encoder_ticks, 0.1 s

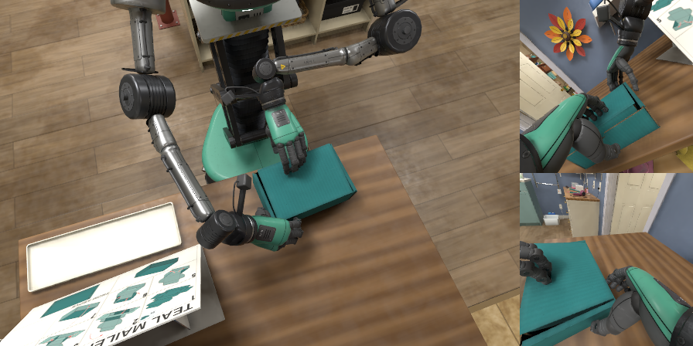R joints 50 19 -34 55 79 -76 -32, 552 -94 862, -38 29 -88, 63 78 -2, 73, tips 15 3 125, 21 90 125, 4 91 126, -13 91 122, -27 92 108. L joints 56 20 -94 114 -7 -97 95, 415 -38 887, 36 2 -93, -93 -7 -36, 65, tips 15 -9 124, 21 -89 125, 4 -89 124, -13 -85 122, -28 -87 109. Torso joints 304. Base. Camera 700 -198 1598, -35 12 -93, 32 95 1
2617,2269,1658,2675,2951,1178,1682,73,15,3,125,21,90,125,4,91,126,-13,91,122,-27,92,108,2686,2280,984,3349,1968,940,3131,65,15,-9,124,21,-89,125,4,-89,124,-13,-85,122,-28,-87,109,304,0,0,2048

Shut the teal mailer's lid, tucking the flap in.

2617,2269,1658,2674,2951,1177,1682,73,15,3,125,21,90,125,4,91,126,-13,92,122,-28,93,108,2677,2282,1006,3336,2014,957,3115,64,15,-9,124,21,-86,125,4,-88,125,-13,-85,122,-28,-87,109,304,0,0,2048
